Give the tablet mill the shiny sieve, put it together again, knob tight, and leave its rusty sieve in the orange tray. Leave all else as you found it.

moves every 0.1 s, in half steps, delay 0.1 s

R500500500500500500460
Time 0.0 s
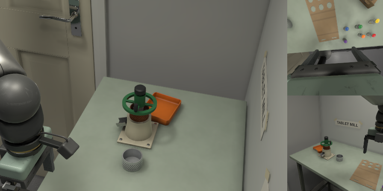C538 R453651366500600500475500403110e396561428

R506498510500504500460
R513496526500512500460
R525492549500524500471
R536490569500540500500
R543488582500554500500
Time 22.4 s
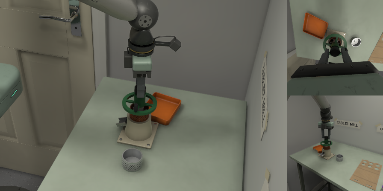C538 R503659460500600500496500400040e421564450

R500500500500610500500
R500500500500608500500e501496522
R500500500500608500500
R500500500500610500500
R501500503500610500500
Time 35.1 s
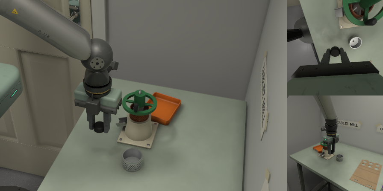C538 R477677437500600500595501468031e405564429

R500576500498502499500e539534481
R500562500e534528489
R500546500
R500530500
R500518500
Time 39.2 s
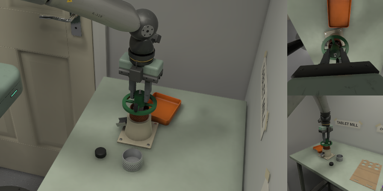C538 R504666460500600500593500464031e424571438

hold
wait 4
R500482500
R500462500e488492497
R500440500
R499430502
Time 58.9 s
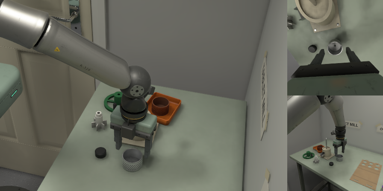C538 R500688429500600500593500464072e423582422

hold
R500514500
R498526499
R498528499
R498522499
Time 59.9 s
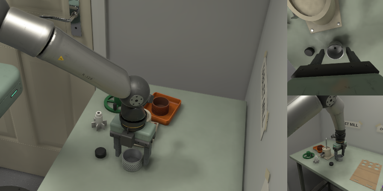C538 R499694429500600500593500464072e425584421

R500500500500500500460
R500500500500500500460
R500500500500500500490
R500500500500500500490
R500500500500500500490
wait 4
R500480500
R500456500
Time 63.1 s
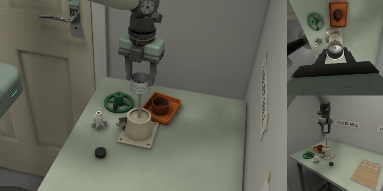C538 R503651460500600500593500464055e419567440

R501510498
R502510501
R500510500
R500510500
R500510500
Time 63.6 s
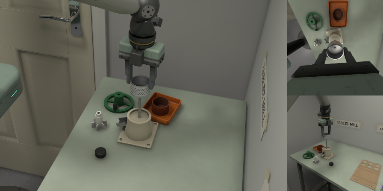C538 R503654460500600500593500464055e420568439

R500512500
R500510500
R500508500
R500506500
hold
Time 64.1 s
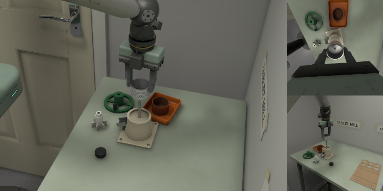C538 R504656460500600500593500464055e421569439

hold
hold
R500516500
R500536500
R500556500
R500564500
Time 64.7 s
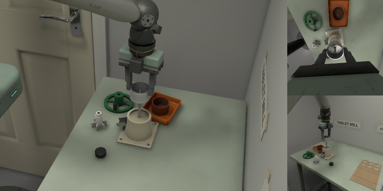C538 R504661460500600500593500464055e422570438

R500562500
R500550500
R498536499
R500526500
R499516502
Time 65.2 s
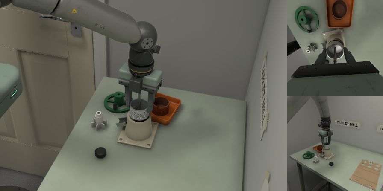C538 R503675460500600500593500464055e427575437

R500510500
R500504500
hold
hold
R500502500500500500513
hold
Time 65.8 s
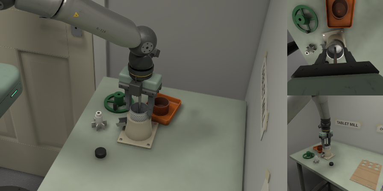C538 R503678460500600500593500464055e428575436

hold
hold
R500488500
R500468500
R500446500
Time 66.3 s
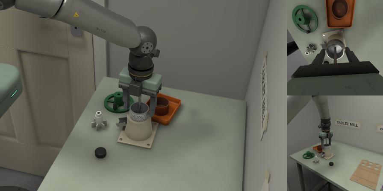C538 R503677460500600500593500464068e428575437

R500424500
R500416500e470476504
R497424501
R482442503
R457458510
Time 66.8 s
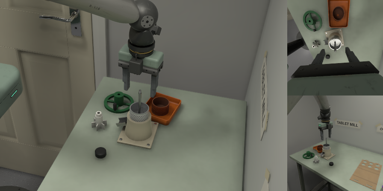C538 R503658460500600500593500464068e421569438

R432476514
R411496518
R406520520
R416546518
R436572514
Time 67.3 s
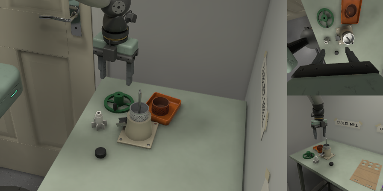C538 R484654464500600499593499464068e405557444

R456588509
R474590506e534520478
R487582502
R496566500
R499546502
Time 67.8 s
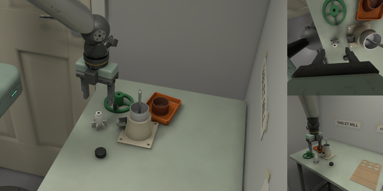C538 R473676467500600500593500464068e408560442

R502528501
R500512500
hold
hold
hold
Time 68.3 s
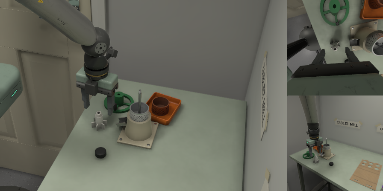C538 R473683467500600500593500464068e413562441

R500518500500500500474
R500536500
R500538500
R500530500
R500518500
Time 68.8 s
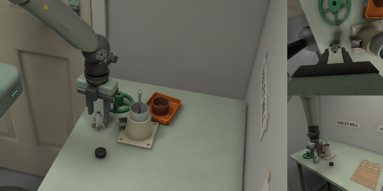C538 R473689467500600500593500464042e416565440

hold
hold
hold
R500500500500500500460
R500500500500500500460
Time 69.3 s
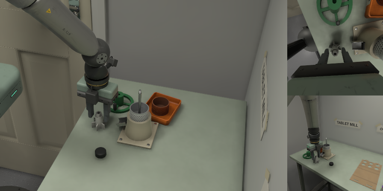C538 R473691467500600500593500464042e418566440

R500500500500500500460
hold
hold
hold
R500480500
R500458500
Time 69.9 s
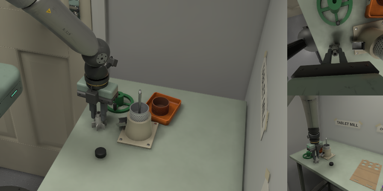C538 R473691467500600500593500464022e418566440

R500430500
R500410500
R500396500
R503392499e438466520
R513394498
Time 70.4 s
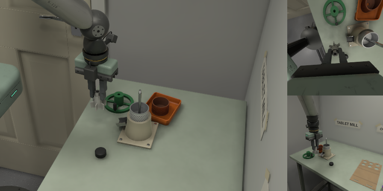C538 R473668467500600500593499464022e405557444

R526398494
R547410490
R565428487
R584458482
R595484479
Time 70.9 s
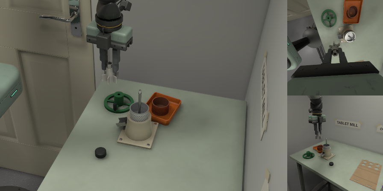C538 R485644464500600500593500464022e400555447

R588506479
R571516485
R544522491
R521526496
R505516499
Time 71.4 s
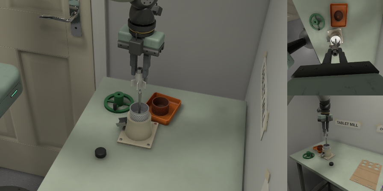C538 R503646460500600500593500464022e417565441

R502506501
hold
hold
hold
R498504499
R498508499
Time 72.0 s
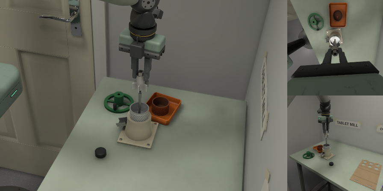C538 R504648460500600500593500464022e419566440

R500510500
R500510500
R500510500
R500512500e503508490
R500512500e503508490
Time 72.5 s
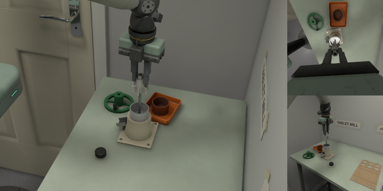C538 R503651460500600500593500464022e419567440

R500510500e502504497
R500508500
R500508500
R500506500
hold
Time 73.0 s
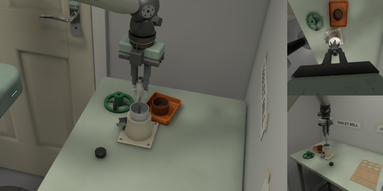C538 R503653460500600500593500464022e420568439

hold
hold
R500512500500504500500
R500524500500510500500
R500530500500522500500
R500530500500534500500
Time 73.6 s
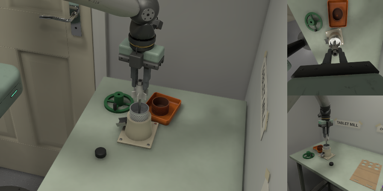C538 R504656460500600500592500460022e421569439

R500528500500546500500
R500524500500556500500
R500520500501564498500
R500520500500566500500
R500520500500564500500
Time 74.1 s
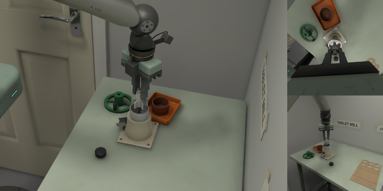C538 R504664460500600500564500423022e423568442

R500522500500558500500
R498526499500546500500
R500530500500534500500
R500526500500522500500
R500520500500510500500e508508493
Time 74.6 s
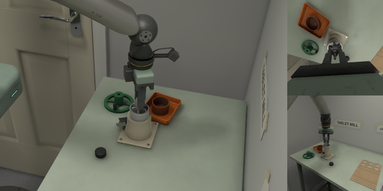C538 R503670460500600500520500402022e425569446

R500514500500504500500
R500510500
R500504500
hold
hold
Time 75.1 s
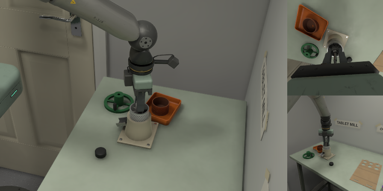C538 R503674460500600500515500401022e427570445

R500500500500500500522
hold
hold
hold
R500490500
R500472500
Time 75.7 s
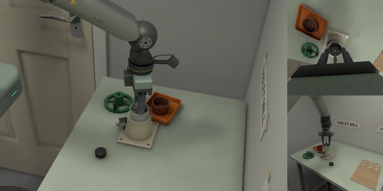C538 R503674460500600500515500401044e427570445

R500452500
R500434500
R499426502500498500500
R496434507500494500500
R489452524500484500500
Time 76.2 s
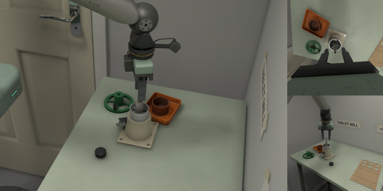C538 R503660461500600500516500401044e421565447

R479468548500470500500
R467484569500458500500
R459496583500450500500
R457510586499446502500
R459526587499446502500e501498510
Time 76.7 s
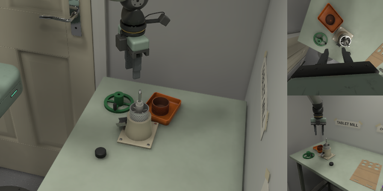C538 R497652475501600500545500411044e415560452

R465548577500448500500
R470568561502448501500
R479582545502448501500
R487592527500450500500
R492588514500460500500
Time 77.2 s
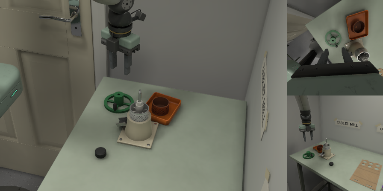C538 R488667494500600500583500444044e421563453

R496576507500476500500
R499560502501488498500
R500544500
R501524498
R500510500
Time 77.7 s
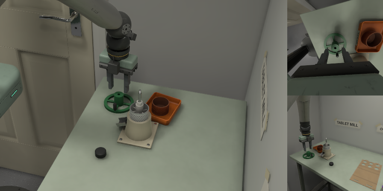C538 R487686496500600500593500464044e430571453

R500502500500500500500
hold
hold
R500516500
R500534500
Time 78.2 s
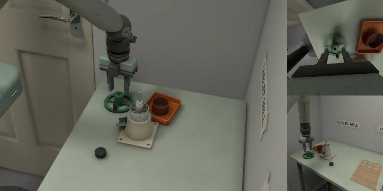C538 R487688496500600500593500464044e431571453

R500538500e521522496
R500530500e518520497
R500518500
hold
hold
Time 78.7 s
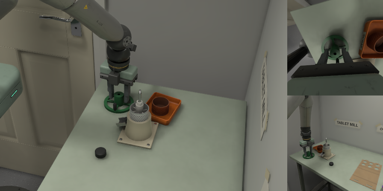C538 R487695496500600500593500464044e435576452

hold
R500500500500500500460
R500500500500500500460
R500500500500500500469
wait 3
R500482500
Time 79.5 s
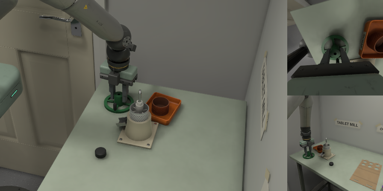C538 R487695496500600500593500464031e435576453

R500460500
R500434500
R500414500
R500402500
R501398498
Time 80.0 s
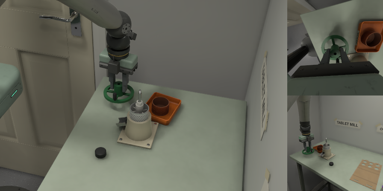C538 R487682496501600500593499464031e428569452

R505398491
R509400480
R516410463499498502500e467484486
R526422446
R537446427
